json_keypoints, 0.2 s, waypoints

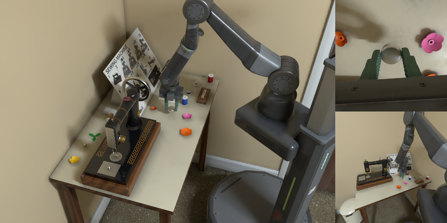R 469 232 51, -2 2 -100, -77 -64 0, 35. Base. Camera -559 1095 1231, 58 -47 -67, -63 -77 0
{"arm": {"points": [471.2, 229.5, 171.1, 490.2, 249.4, 51.0, 447.6, 214.2, 51.2]}, "base": [0.0, 0.0, 0.000]}

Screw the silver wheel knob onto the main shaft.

{"arm": {"points": [489.0, 230.0, 205.7, 495.7, 258.8, 86.8, 456.1, 229.1, 87.7]}}
